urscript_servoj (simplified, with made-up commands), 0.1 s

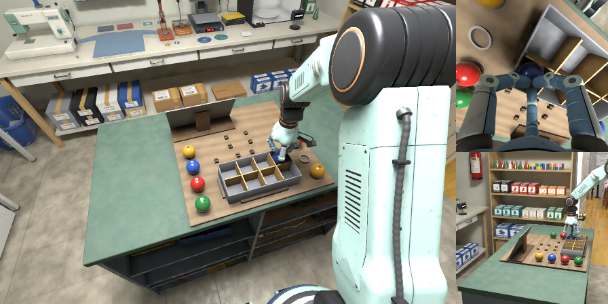R joints 16 28 102 1 45 -108, 457 -141 941, -5 0 -100, -1 100 0, 4, tips 0 -11 133, 8 5 133, -9 5 132. Torso joints 289. Base. Camera 46 187 1536, 62 -19 -76, -30 -95 0
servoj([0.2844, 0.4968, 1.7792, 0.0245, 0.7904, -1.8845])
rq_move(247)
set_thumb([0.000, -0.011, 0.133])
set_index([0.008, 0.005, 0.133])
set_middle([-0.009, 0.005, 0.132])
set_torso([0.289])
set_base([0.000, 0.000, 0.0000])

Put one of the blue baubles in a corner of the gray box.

servoj([0.2834, 0.5131, 1.7818, 0.0234, 0.7726, -1.8835])
rq_move(255)
set_thumb([0.000, -0.006, 0.130])
set_index([0.002, -0.001, 0.127])
set_middle([-0.004, 0.002, 0.128])
